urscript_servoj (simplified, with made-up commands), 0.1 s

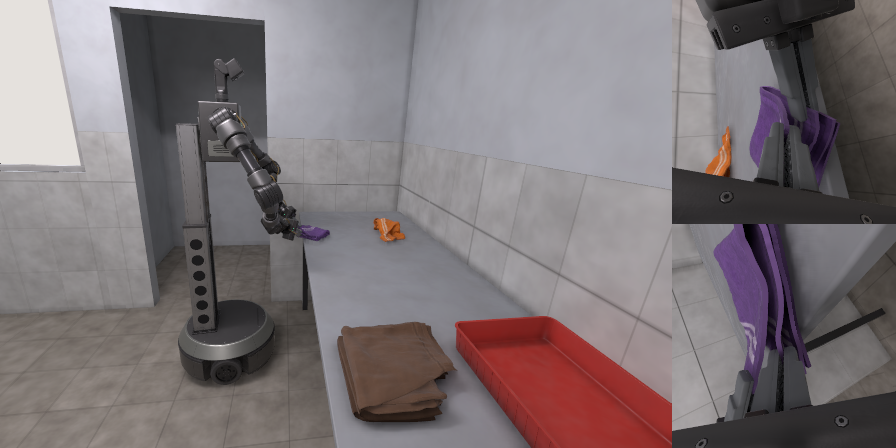R joints 33 32 -112 84 36 -12 -39, 429 -88 30, 61 64 -47, -32 -34 -88, 3. L joints 40 16 -118 83 35 -26 -36, 431 -55 61, 57 -68 -47, -30 36 -88, 4. Torso joints 934. Base. Camera 186 -1798 638, 25 92 -30, 97 -24 4
right: servoj([0.5844, 0.5526, -1.9528, 1.4721, 0.6294, -0.2035, -0.6890])
right: rq_move(248)
left: servoj([0.7039, 0.2725, -2.0628, 1.4556, 0.6052, -0.4472, -0.6352])
left: rq_move(247)
set_torso([0.934])
set_base([0.000, 0.000, 0.0000])

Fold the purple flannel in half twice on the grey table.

right: servoj([0.5914, 0.5352, -1.9513, 1.4631, 0.6216, -0.2147, -0.6835])
left: rq_move(243)
